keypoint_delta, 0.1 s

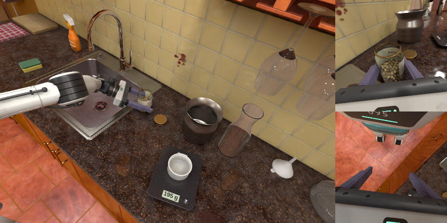R -264 373 29, 0 100 0, 9 0 100, 128. L -9 645 642, 93 37 -1, 0 -1 -100, 70. Camera 677, 9 73 68, 99 -12 0

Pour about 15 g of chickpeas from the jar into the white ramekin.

L500496500500500504500500495
